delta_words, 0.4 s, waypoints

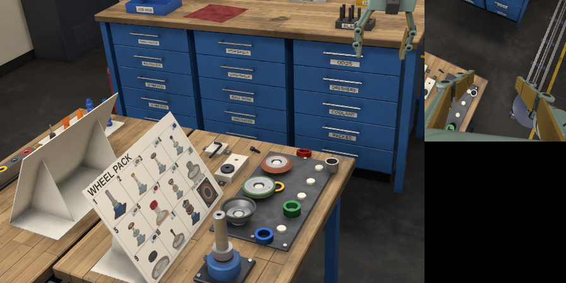R 435 619 1509, -1 95 32, 98 7 -19, 109. Camera 977, -5 50 86, 100 9 0

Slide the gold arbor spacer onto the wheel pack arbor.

R left 109 down 94 near 50 tipnear 7 cw 23 tipleft 4 close 44
